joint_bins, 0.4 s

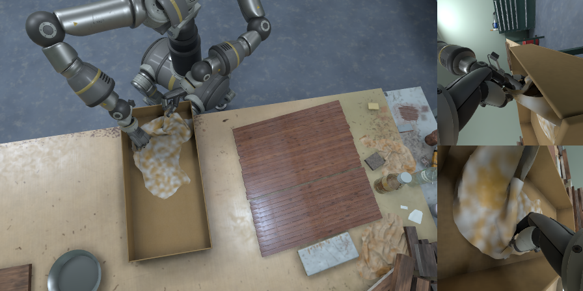R joints 62 123 -103 124 38 -17 25, 238 -542 22, -18 -33 -93, 96 15 -24, 0, tips 4 43 101, 15 41 104, 5 38 52, -9 37 46, -18 36 43. L joints 68 -15 -93 92 51 -26 -54, 290 -401 114, 36 -76 -54, 84 52 -17, 0, tips 8 -42 101, 20 -40 103, 6 -38 53, -9 -36 47, -19 -35 43. Torso joints 236. Camera 705 -681 1123, -18 27 -95, 81 58 1

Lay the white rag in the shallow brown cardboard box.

129 128 127 128 127 128 128 0 128 128 128 128 128 128 128 128 128 128 128 128 128 128 128 129 127 127 128 123 128 134 0 128 128 128 128 128 128 128 128 128 128 128 128 128 128 128 128
